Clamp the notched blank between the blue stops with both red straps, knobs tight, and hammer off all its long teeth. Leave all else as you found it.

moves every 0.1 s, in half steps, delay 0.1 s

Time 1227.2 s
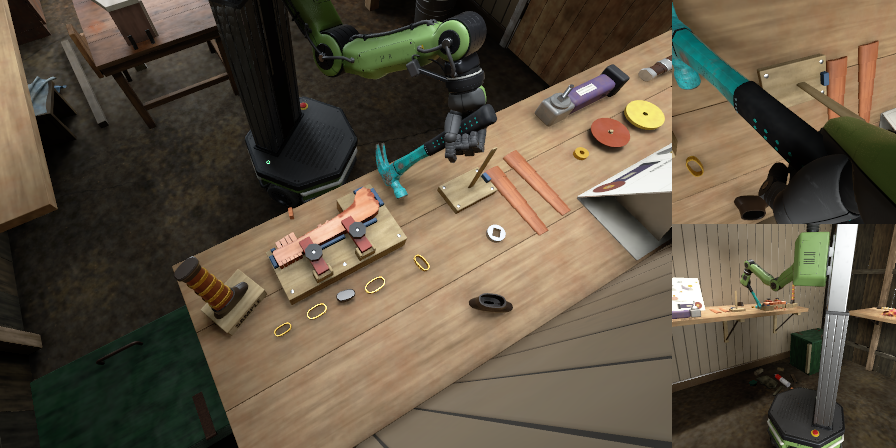C565 R561653353494540409553579531000t536565602i520537569m505536569r490534566e502645424

R510516511507488509500
R507518511506490510500e506504506
R507516511506490510500t499505497e503498506
R507510509504490509500e500492507
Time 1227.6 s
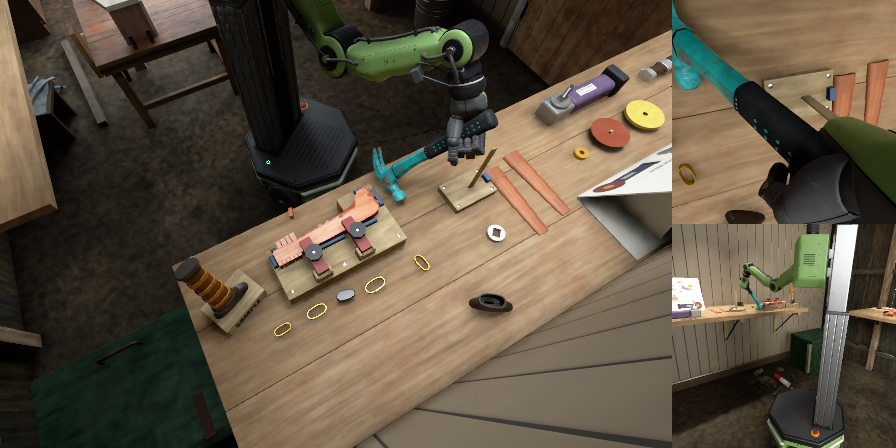C565 R563657354499540409546581535000t536565602i520537569m505536569r490534566e503646425

R502510508504492509500m501508485e501498505
Rr502506480e502496501
R497498501506500506500
hold
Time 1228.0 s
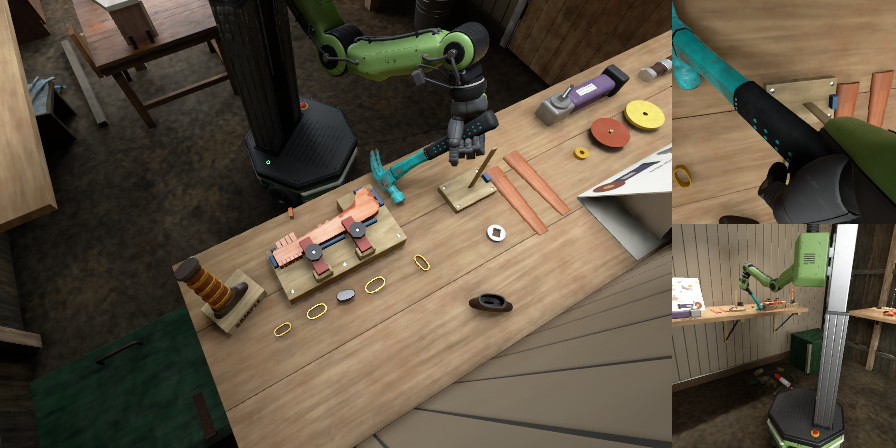C565 R564659355501541409543582537000t536565602i520537569m505536569r491534566e503646426

Ri501508485
R496496502502500504500
hold
R496498502500500500500t498499502i500502499m500504495r500501494
Rt498489510i500498519m500504497r500502495
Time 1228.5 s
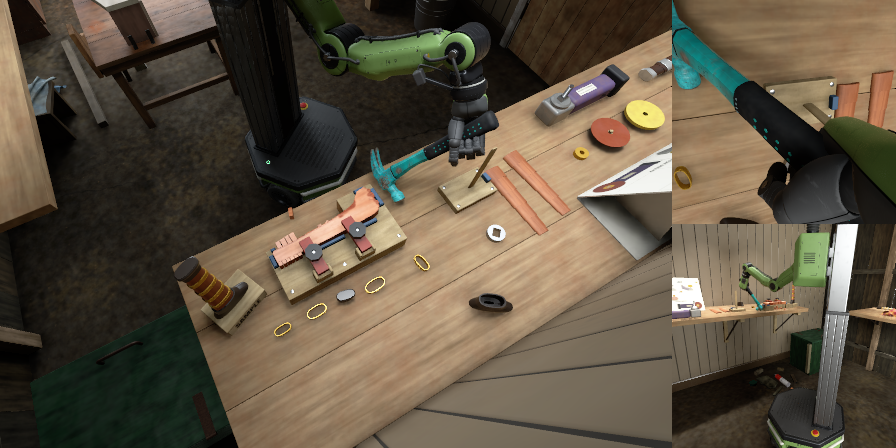C565 R564659355501541409543582537000t537564603i520537569m506536570r490534567e503647426

R496498500501500503500t492468522i500516547m500505499r500502496
Rt488443520i499551554m501503500r500503497
Rt483443510i498565534m501506502r500503498
Rt487461500i496547507r500503499
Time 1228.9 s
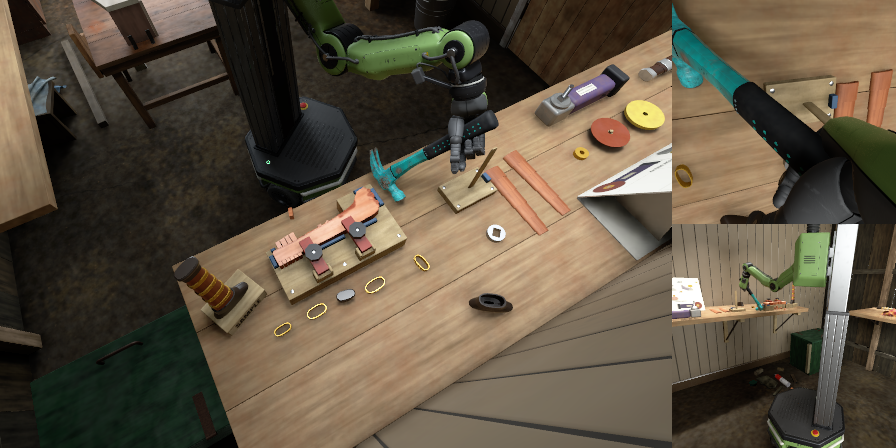C565 R564658355500541409543582537036t525510627i519583628m506539574r490536569e503646426

Rt492475495i496520497
Rt492485495i497509497m500502500r500502498
Rt494489496m500502499r500502498
Rt495494497r500502497
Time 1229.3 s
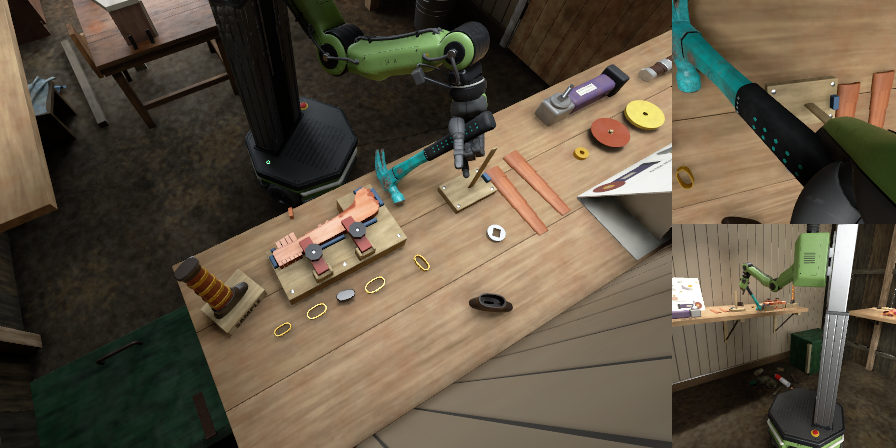C565 R563659355500541409543583537075t514484621i515605624m506544575r490539569e503646426

Rt498498499i500501500r500502496
Rt499501500
Rt501503501r500502495
Rt501504502
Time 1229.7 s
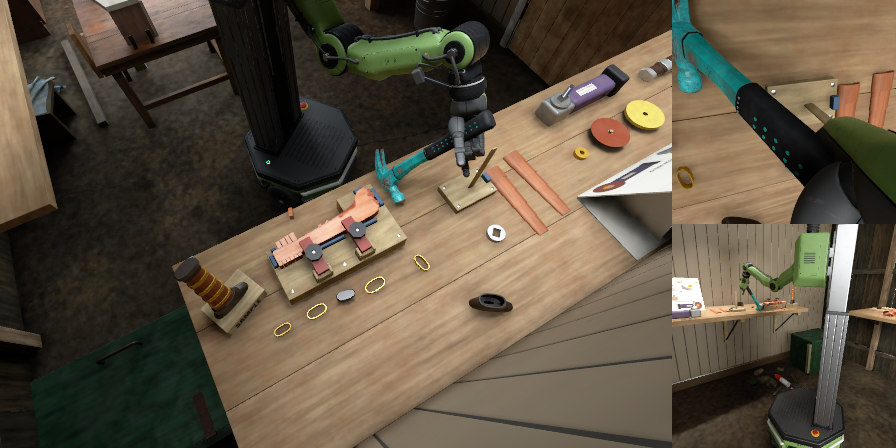C565 R563659355500541409543583537077t512483621i515606624m506545574r490540568e503646426

R500500496500502500500t499505502r500502494e505506496
R499502490503506499500t499505501m500499500
R499502483505510499500t501504501
R498502476508512498500t501503501
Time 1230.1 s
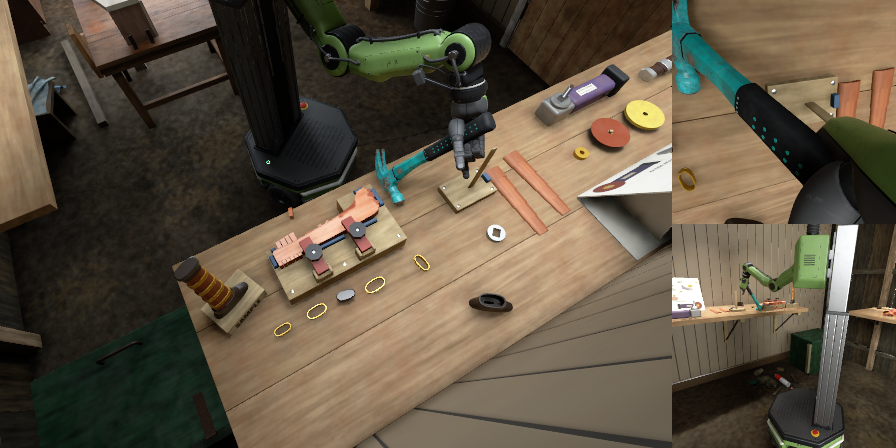C565 R563659354497543410544582537073t512487622i515606624m506544574r490541568e504646425

R498504476508512498500t503502501r501501494
R499506478506512497500
R498508480506512497500t501501500
R498508480506510497500r500500494
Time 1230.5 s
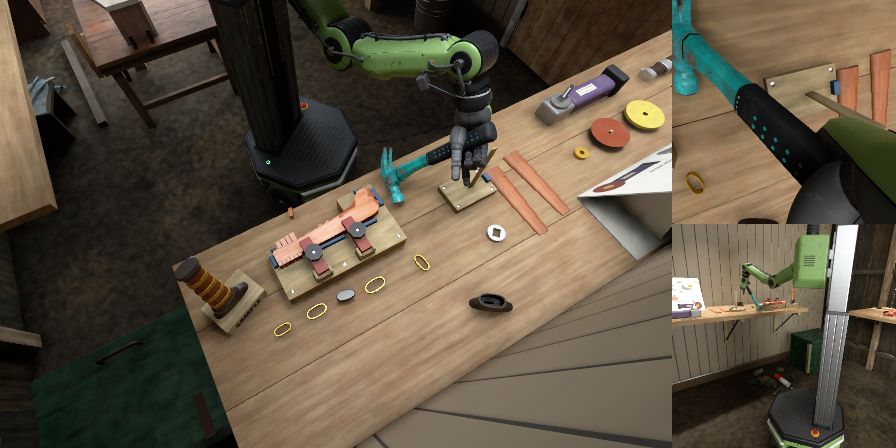C565 R562660349488549413550578537070t516490623i515606624m506544574r490541567e506639423

R498508480504508498500t498500500r500500493
R498510480504506498500t499501500
R500510481504506498500
R501512479502506497500
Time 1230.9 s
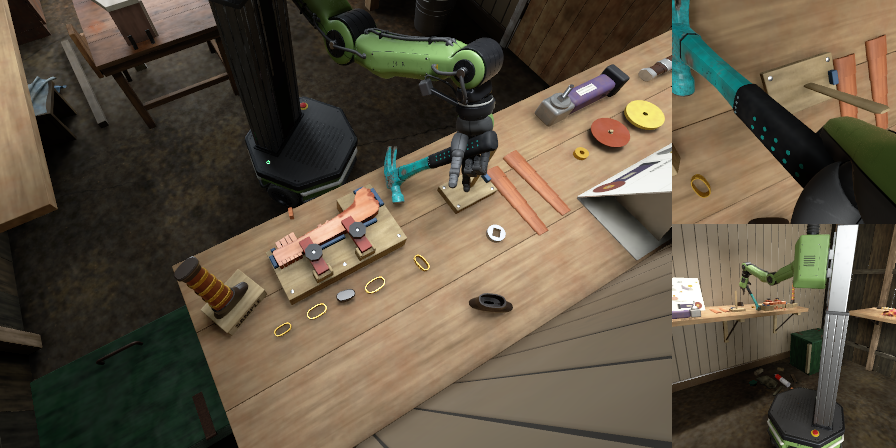C565 R561661346484552416553576537070t515490623i515606624m506544574r490541567e508634421

R500512481502506497500t500503500
R499512483501504498500t501504501
R499512486501502498500
Rt500501500
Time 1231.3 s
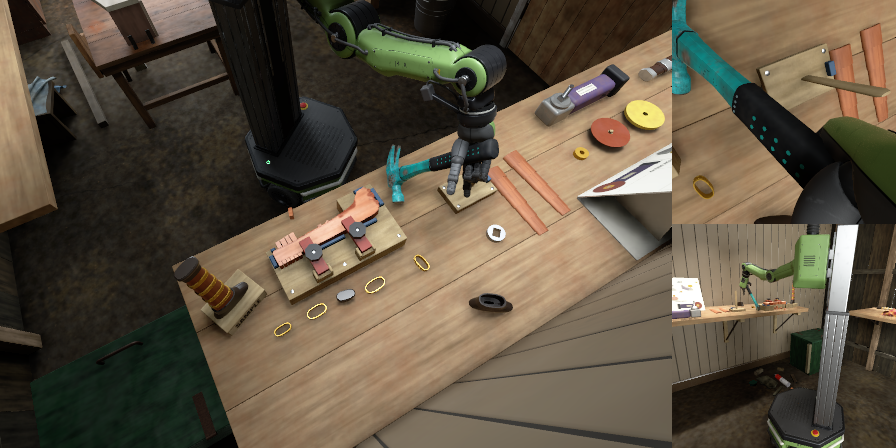C565 R560662343481555419556574537067t516493623i515606624m506544574r490541567e509629420

Rr500500493
hold
hold
Rr499501492
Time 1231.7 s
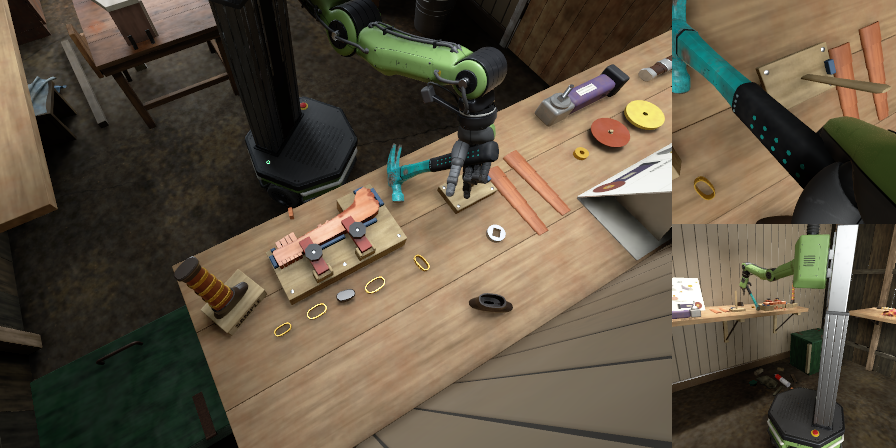C565 R560662343480556419557574537067t516493623i515606624m506544574r490540567e509629420

hold
hold
hold
Rr500501492
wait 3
Rr501501492
hold
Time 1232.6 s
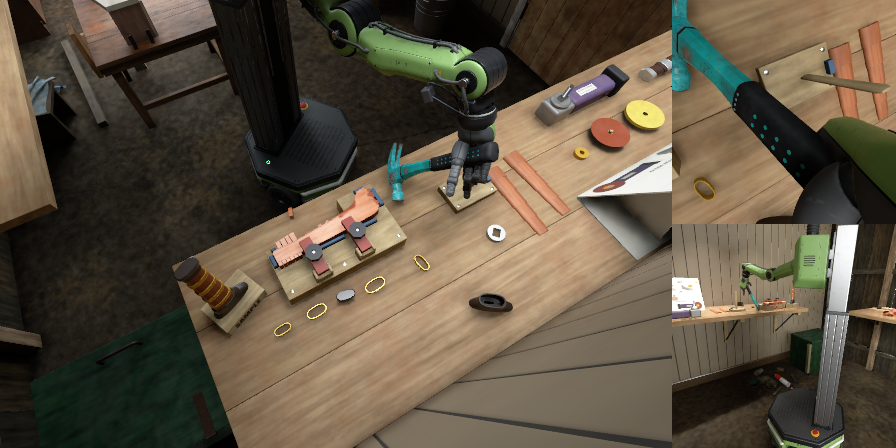C565 R561662343480556419557574537067t516493623i515606624m506544574r490540567e509629420

hold
hold
Rr501501491
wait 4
Rr500501491
hold
hold
hold
R500508496
Rr501501490
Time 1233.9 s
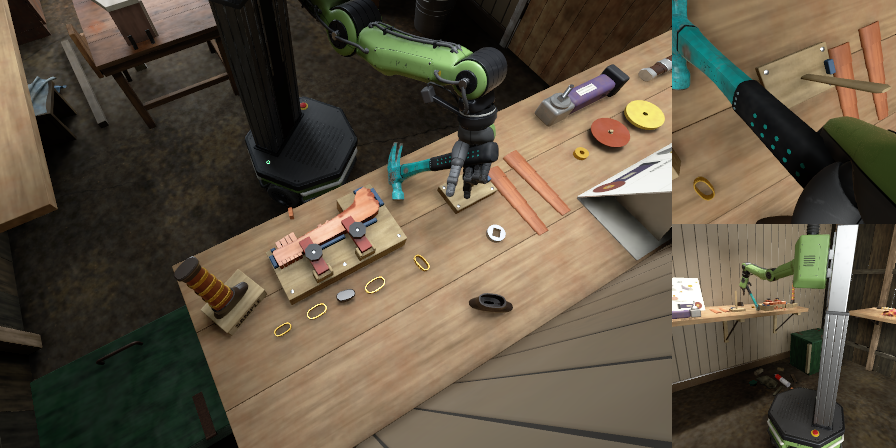C565 R561662343480556419557574537067t516493623i515606624m506544574r490540567e509629420

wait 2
R498506499494498499500
R498502503491498499500r500502490
R497500505491496499500
R499500506491496499500
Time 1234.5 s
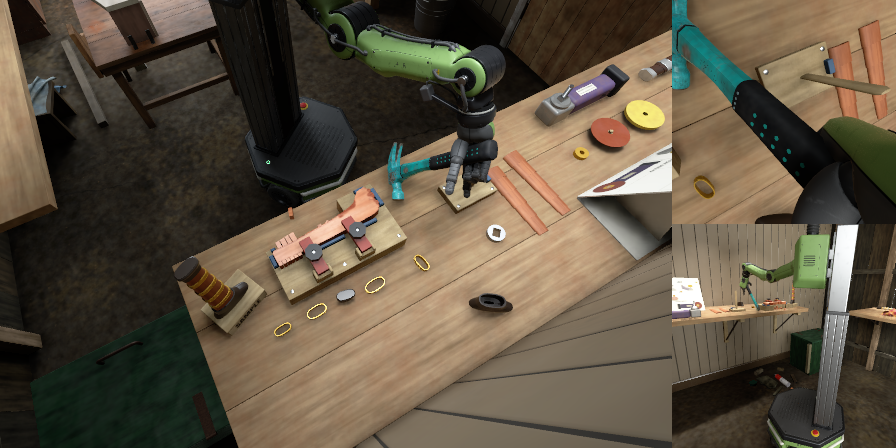C565 R560661344481554418557574535067t516493623i515606624m506544574r490540567e508632420

R498498508491496499500
R498496508491496499500
R497494510489496498500
R496492511489496498500
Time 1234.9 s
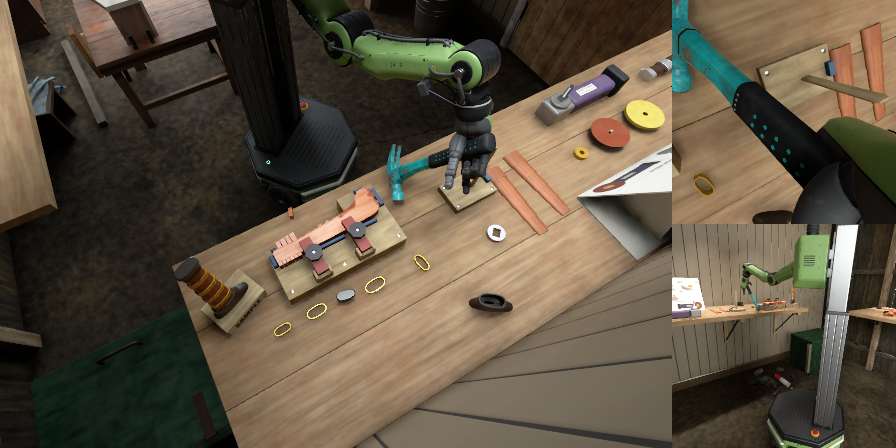C565 R560660345482551416557575533067t516493623i515606624m506544574r490540567e507636421

R496492511492496498500
R496492514492496498500r501502490
R495492513492496498500
R495492513492496498500
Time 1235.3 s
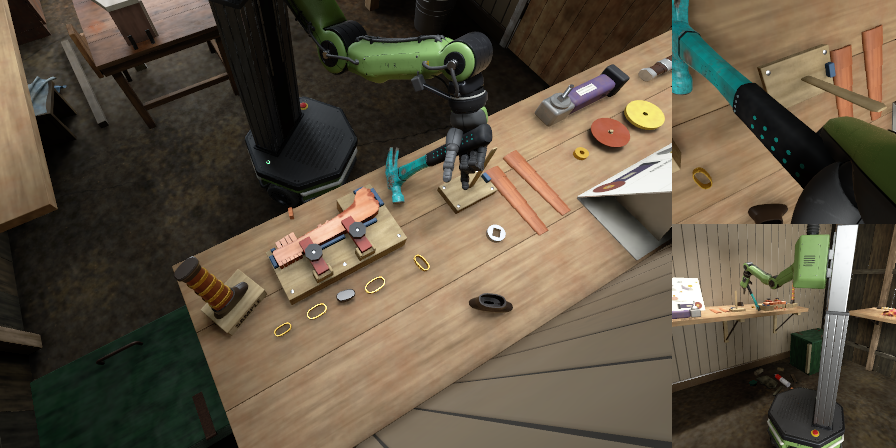C565 R559658348485546412558576530067t516493623i515606624m506544574r490540567e503643422

R494492510492496498500
R494494510491494499500
R492494509489494498500
R492494509489494498500t499501500
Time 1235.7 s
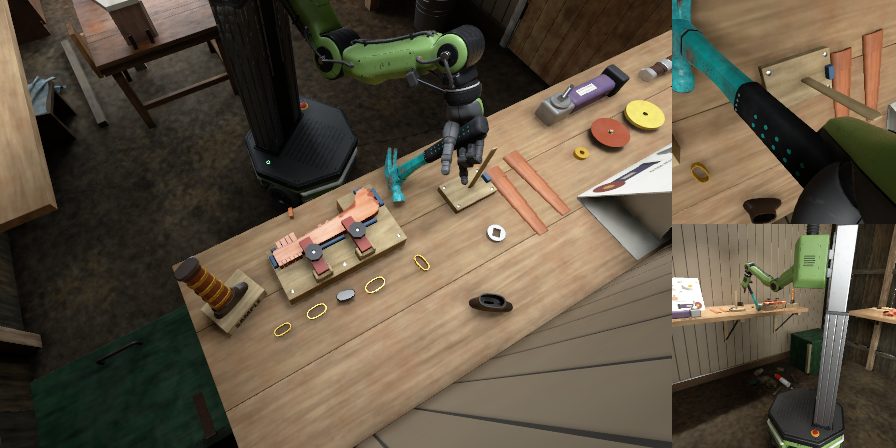C565 R558656351489541409558577527067t516493623i515606624m506544574r490540567e500647423

R492494509489494498500r501503490
R490494508491494499500
R492496505494496499500t498501500
hold
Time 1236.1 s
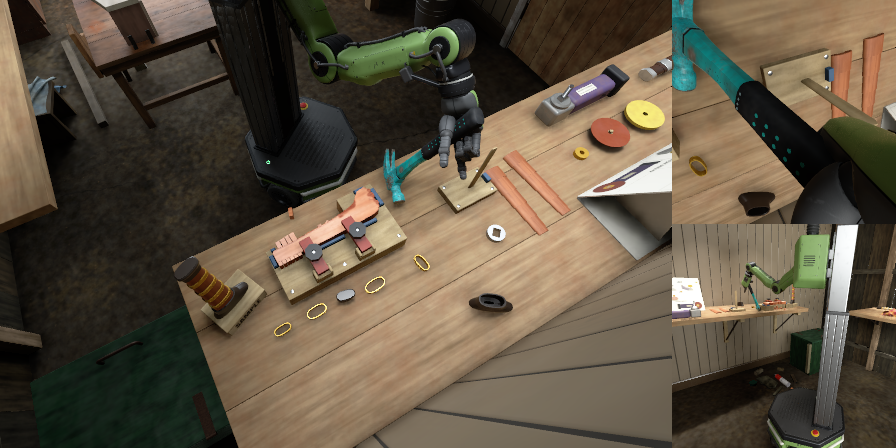C565 R557654353491537407559577525066t516493623i515606624m506544574r490540567e498651424

hold
hold
hold
hold
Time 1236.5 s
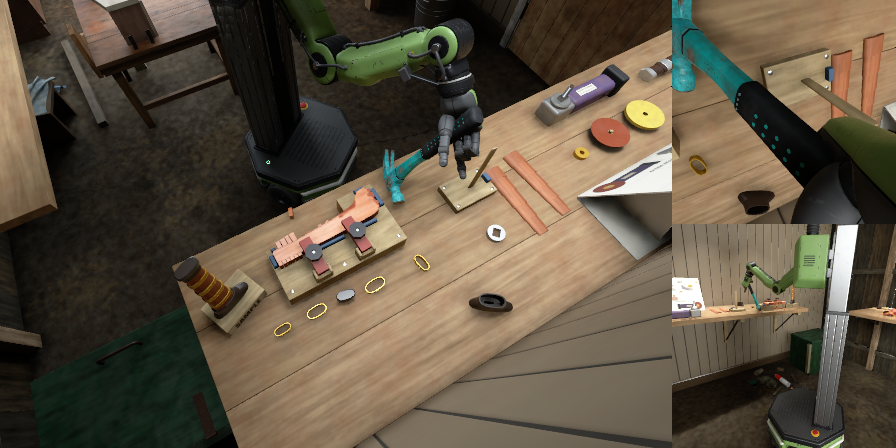C565 R557654353492536407559577525066t516494623i515606624m506544574r490540567e498651424

hold
hold
R496498502495496501500e497518498
R495496509492492502500
R495496513492490502500
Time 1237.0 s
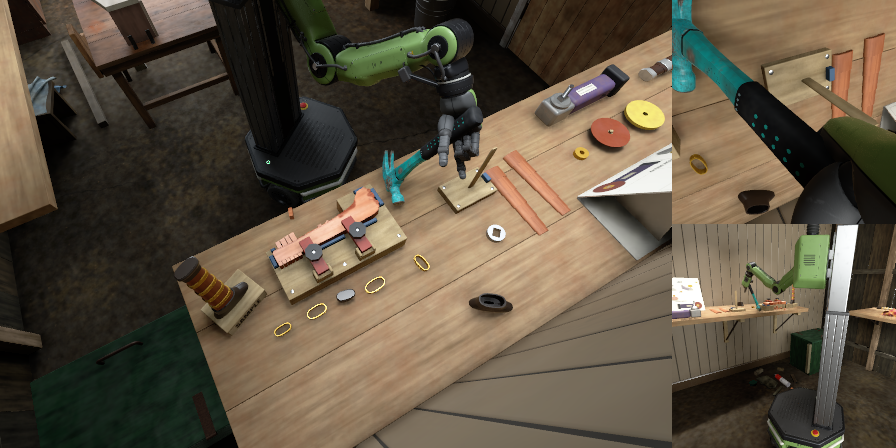C565 R557654353493534406558578524066t516494623i515606624m506544574r490540567e497653423

R493496512492490502500
hold
hold
R498500496497498501500r501503490
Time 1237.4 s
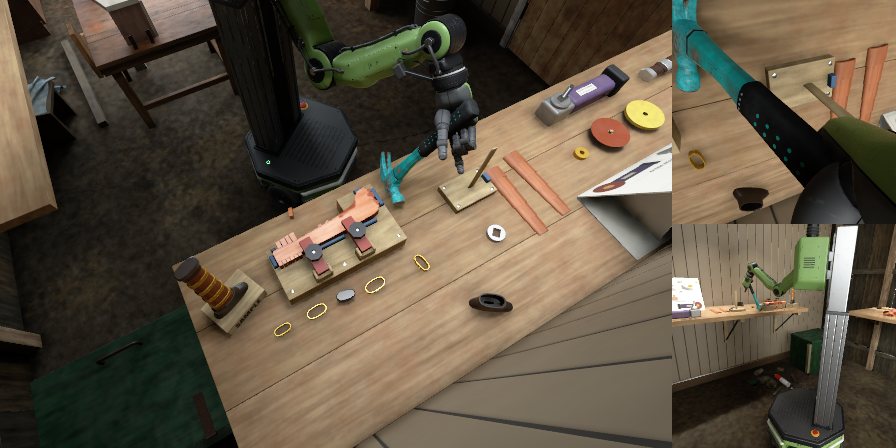C565 R556653355497531405556579524066t516494623i515606624m506544574r490541567e496655424

hold
hold
Rt500496500r500499500
R498500499i501500500m500500508r500499502
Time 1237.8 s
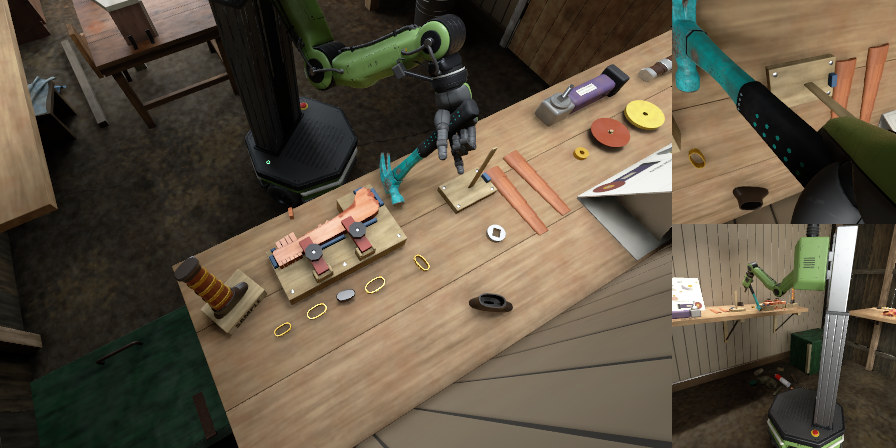C565 R556653355497531405556579524066t516493623i515606624m506544574r490541567e495655424

Ri503500500m499507527r500499519
Rt499500501i505500500m498533545r497520546
Rt499499501i505502500m499557540r497550551
Ri502503499m499554521r497560531
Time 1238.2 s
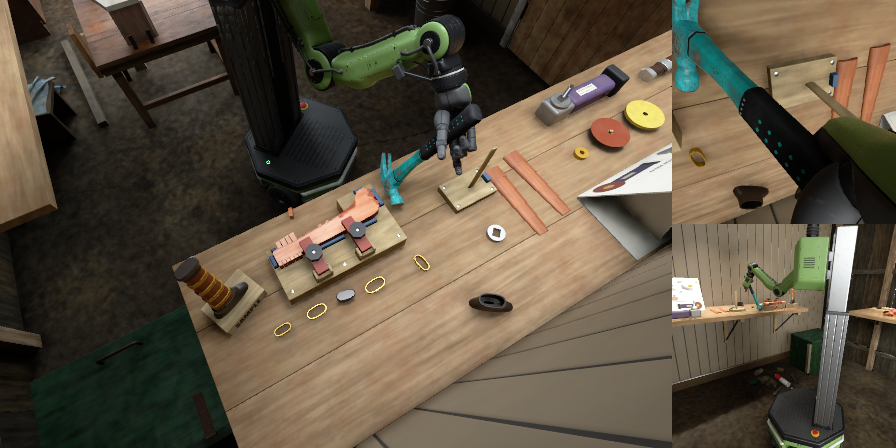C565 R556653355497530405556579523078t515489623i519602625m505562615r489548604e495656424

Ri501504499r500541508
Rr501518499
Ri501503499r501510498
Rt500499500r500507499
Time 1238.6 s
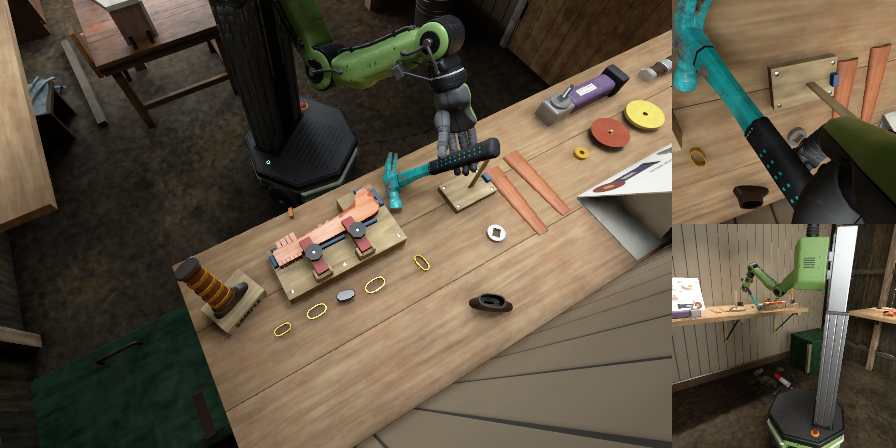C565 R556653355497530405556580523096t515489623i521606624m504606626r487601623e495656424

R500498496501502498500e509504496
R505498484504506498500
R507498476507508500500
R508496475508508498500i500498501
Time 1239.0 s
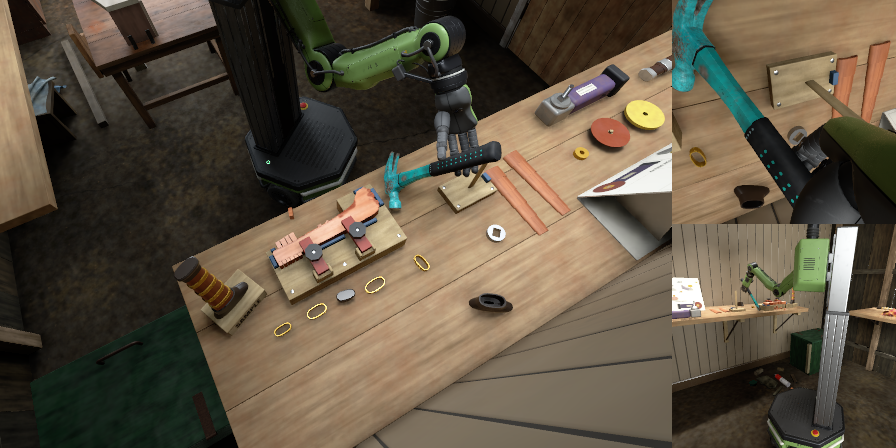C565 R557653353495532405557579523096t515488623i521608624m504606626r487607622e498654423

R508500479506508497500
R508502479505508496500
R506502485504504498500i500498501
hold
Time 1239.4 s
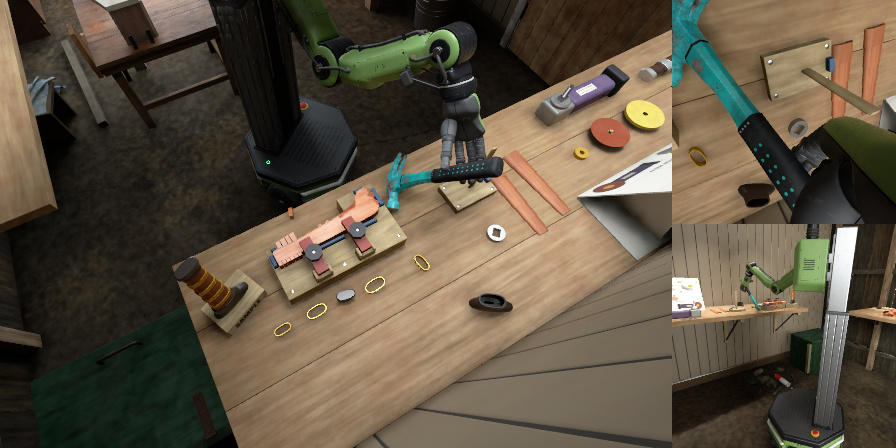C565 R558654348490537407560576524096t515488623i521607624m504606626r487607622e500650421

hold
hold
hold
R500500500
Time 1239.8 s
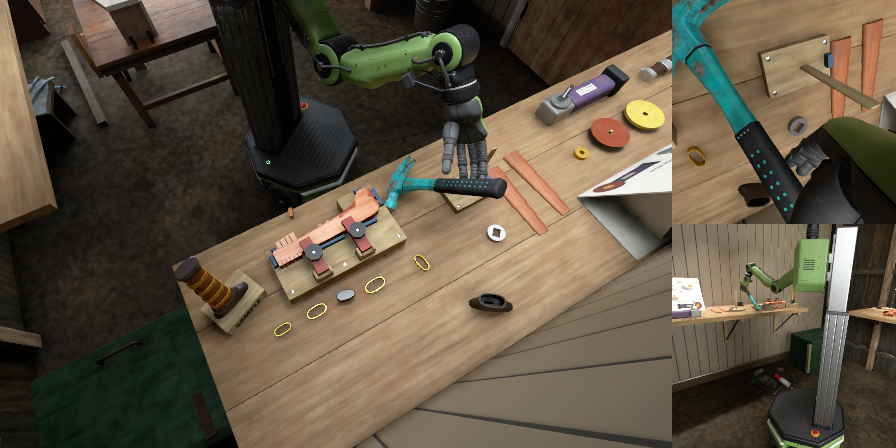C565 R558654348490537408560576524096t515488623i521605625m504606626r487607622e500650421

Ri500501500
hold
hold
Ri500501500
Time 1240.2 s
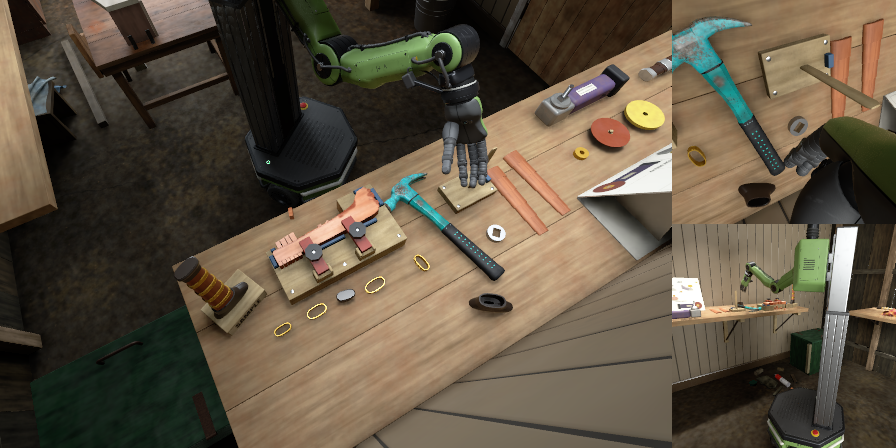C565 R558654348490537408560576524096t515488623i521605624m504606626r487607622e500649421

hold
R500500500501502498500t500502501i500495501m500498500r500497500
R494496499504510493500t500511502i500488501m500490500r500489500
R486490496508522486500t500511501i500490500m500489499r500488500
R478484494510534478500t500513501i500492499m500489500r500489500
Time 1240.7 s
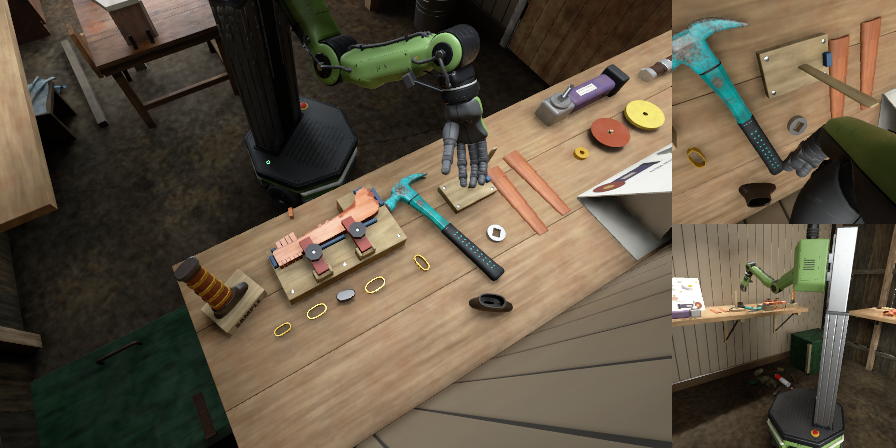C565 R557653347487539409564574522089t515493624i521595627m504599626r487599622e500649421

R474482494513542475500t500508500i500492499m500488500r500489500
R469484493515546471500i500489500m500488500r500488500
R469488493515548471500t500503498i500495500m500494500r500496500
R468492495513548470500t500508499i500496500m500495500r500495500
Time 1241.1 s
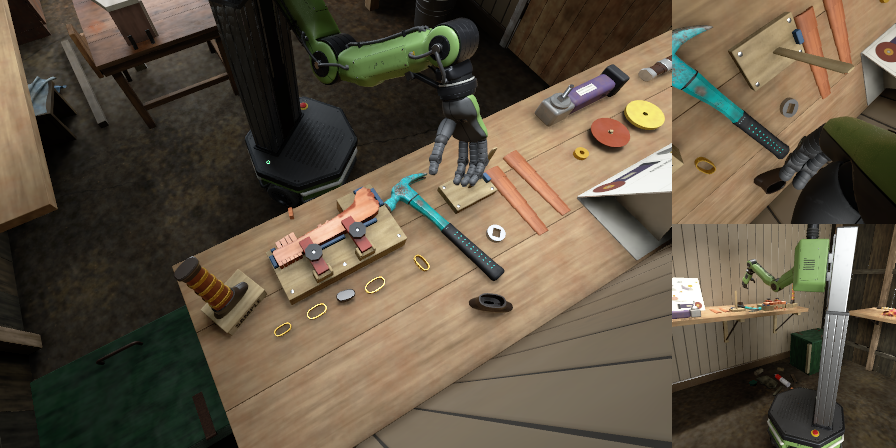C565 R552651347471549418579561509067t515504625i521585625m504586625r487586622e499646419

R468492495513550470500t500508500i500495499
R467496497512550472500t500501500i500499500m500498500r500499500
R469498498512550472500t500507500i500497500m500498500r500499500
R469502498510550471500t500502500i500501500m499500500
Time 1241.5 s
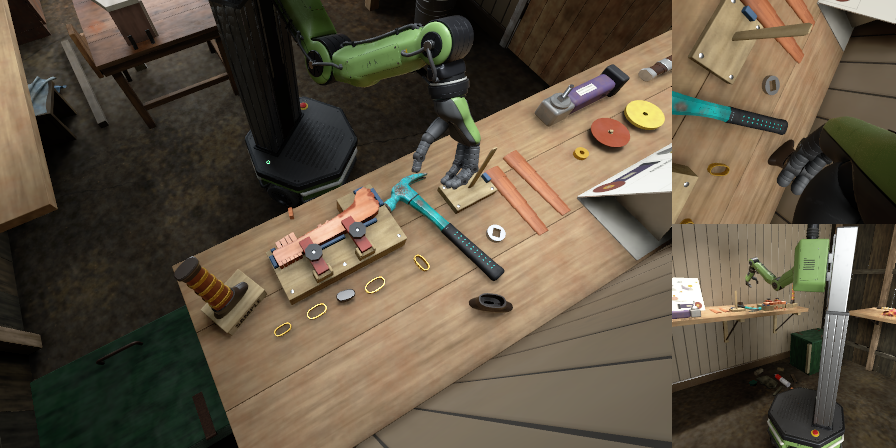C565 R544650346456566439589541480056t515510624i521581625m504582625r487583622e496644415

R470502496509550473500t500501500i500501500
R470506496509550473500
R470508496507552472500
R470510496506552474500m501500500
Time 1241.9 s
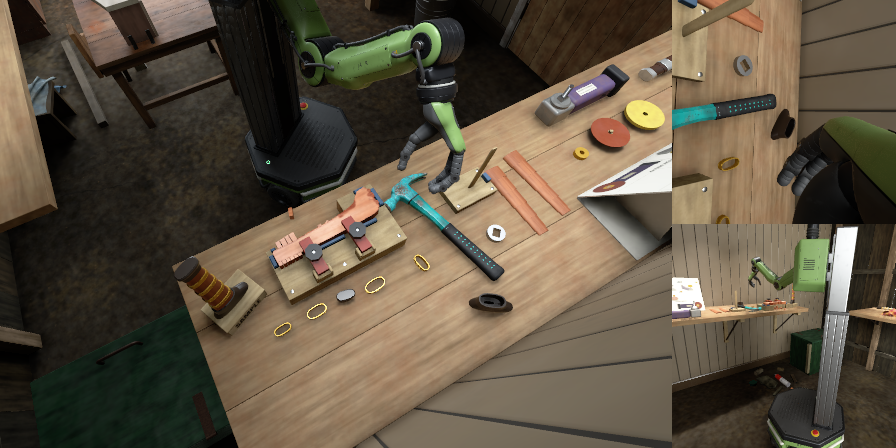C565 R537651346452578461583526450054t515513624i521581625m503581625r487582622e492644413

R468510495504552474500
R469512493504552474500
R469512493502552473500
R467514492501552475500
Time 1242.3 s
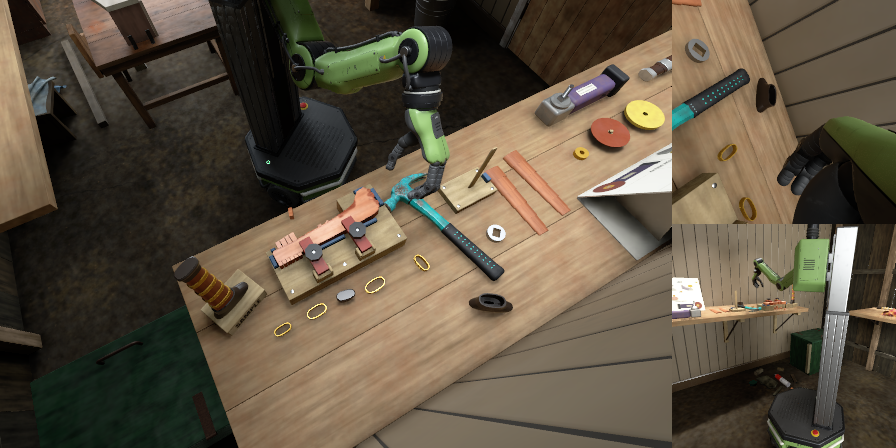C565 R531654346457588481562514423054t515512624i521581625m504581625r487582622e487645411

R467514492499552474500
R466516491498552476500
R466518491496552475500
R465518489494554475500
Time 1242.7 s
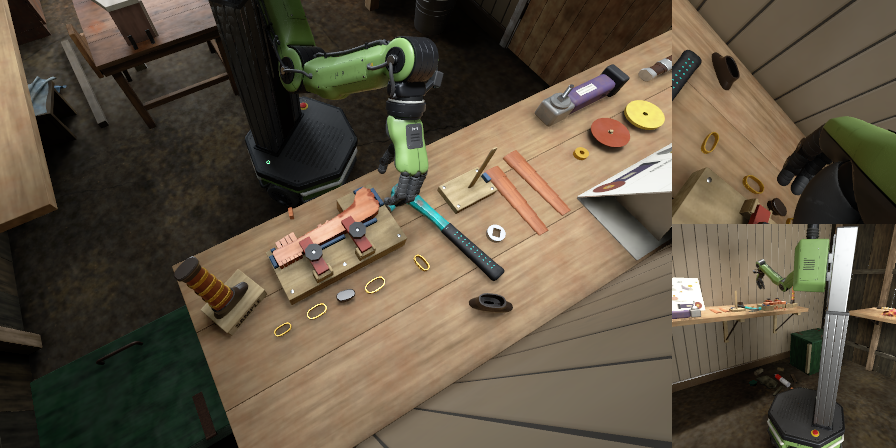C565 R524657345469595494531504405054t515512624i521581625m504581625r487582622e480647410

R463518488491554476500
R460518488491552476500
R459518487490552478500
R457516486485552477500
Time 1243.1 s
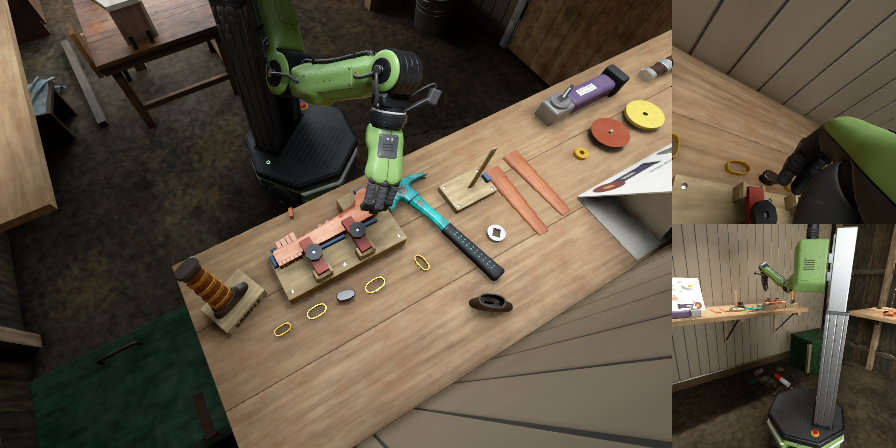C565 R517661342485599497493496400054t515512624i521581625m504581625r487582622e473648408

R456518488484552476500
R454518487483552478500
R452516488481550477500
R452514488478550478500
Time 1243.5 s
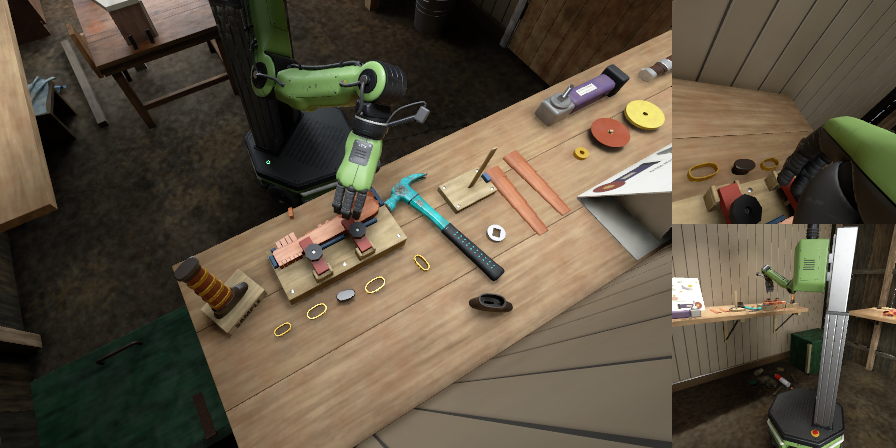C565 R509665339499599488456489411054t515512624i521581625m504581625r487582622e464650408

R449514488475548479500
R446514489474548478500
R445512491471546478500
R447508492468544479500
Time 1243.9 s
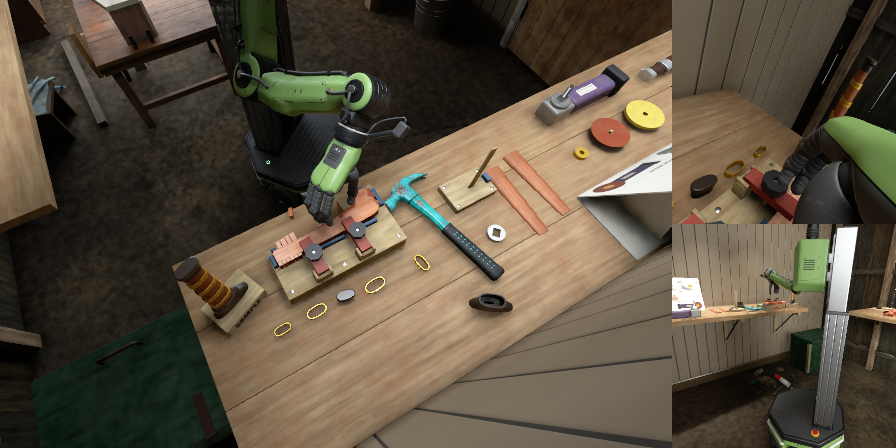C565 R498668336507595469426484435054t515512624i521581625m504581625r487582622e454651408

R446506494468542479500
R452506495472536481500
R462504498476528486500
R477502500484516491500
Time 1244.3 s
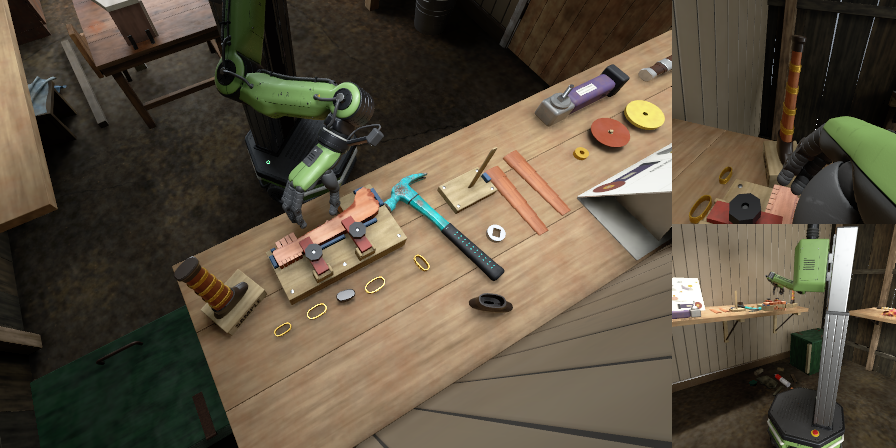C565 R488669334509584447409485461054t515512624i521581625m504581625r487582622e446650408

hold
hold
R500498500
hold
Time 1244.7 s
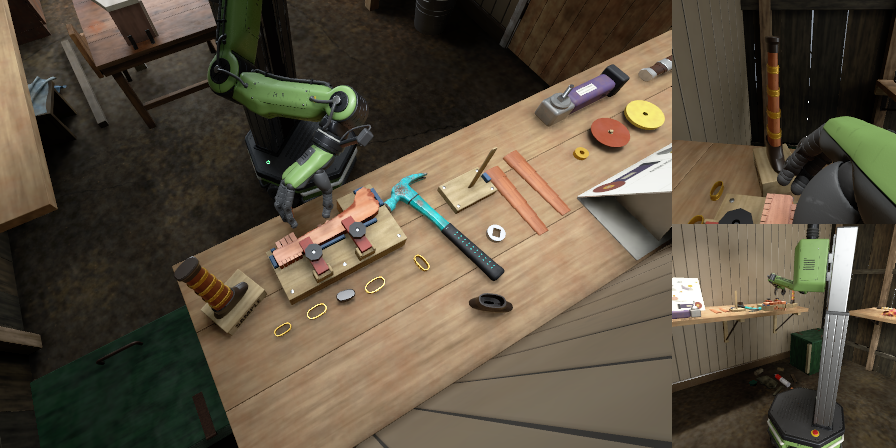C565 R486669333508581443407485466054t515512624i521581625m504581625r487582622e445650408

hold
R500500500
R499500497500500500500
R498500496
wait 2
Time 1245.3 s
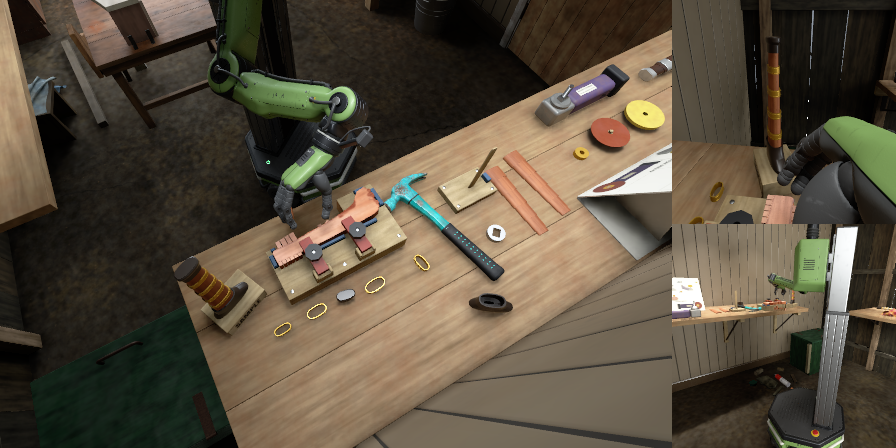C565 R486669333508581443407485466054t515512624i521581625m504581625r487582622e445650408

hold
B500500504
B500500516
B500500534
R503500502 B500500551
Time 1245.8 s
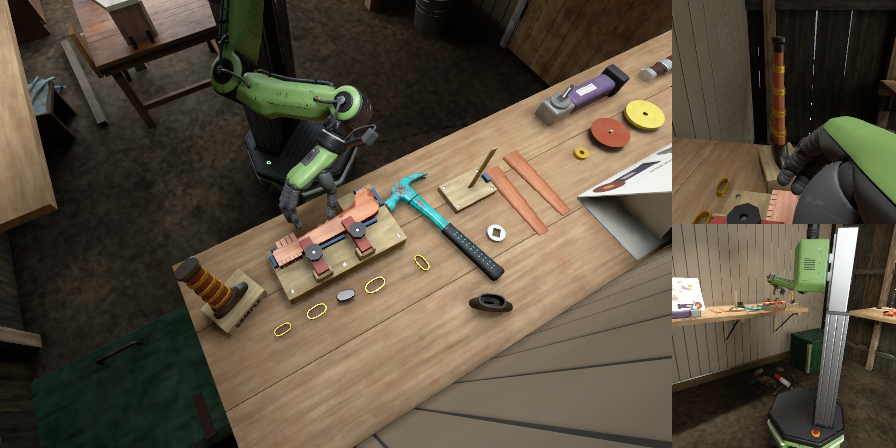C565 R491669334510581443408485464054t515512624i521581625m504581625r487582622e447650408

R505498503 B500500562
B500500568
R500498503 B500500569
B500500565
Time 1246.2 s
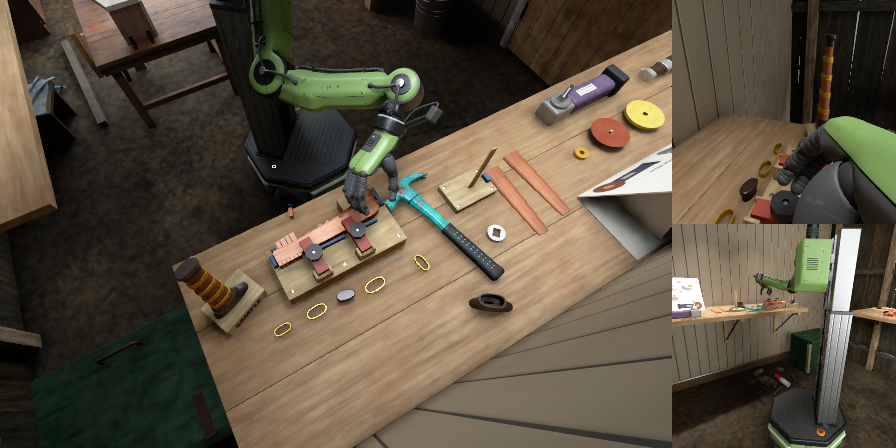C565 R531669345521582446418485445054t515512624i521581625m504581625r487582622e473650408

B500500556
R500500500 B500500543
R499500498 B500500526
hold
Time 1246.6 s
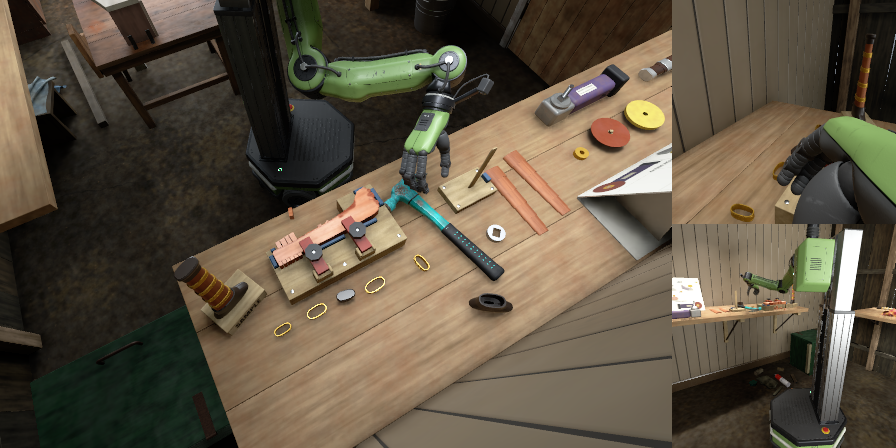C565 R554669357528582449425485435054t515512624i521581625m504581625r487582622e489650412

R498500497
hold
hold
hold
